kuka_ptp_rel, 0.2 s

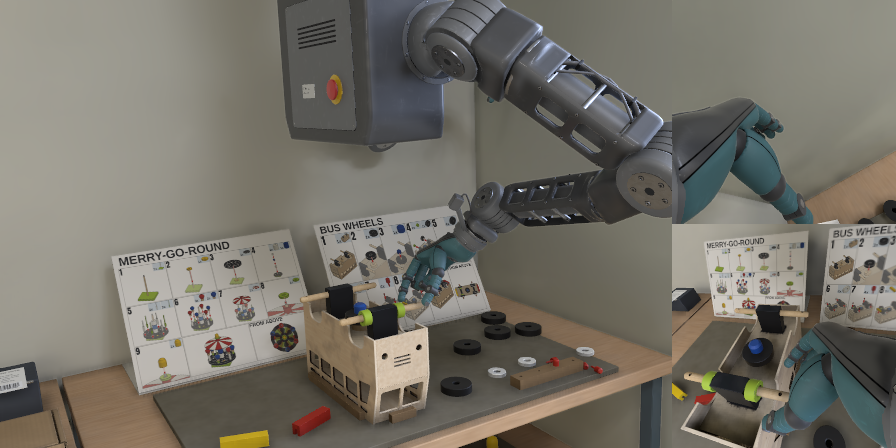R joints 39 47 -102 129 68 -50 2, 58 -45 207, -61 -13 -78, 0 99 -17, 45, tips 15 6 125, 15 89 126, 6 44 74, -10 40 66. L joints 49 34 -27 125 40 -115 44, 496 190 552, 0 0 -100, -100 0 0, 96, tips 15 12 123, 21 -106 124, 4 -106 125, -13 -107 122. Torso joints 581. Base. Camera -603 -1075 589, 43 88 -19, 89 -45 -6

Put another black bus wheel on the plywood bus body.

R: PTP_REL {A1 2.97, A2 -3.55, A3 2.72, A4 -1.76, A5 -0.09, A6 -1.74, A7 -1.10}
R: GRIP(49.5)
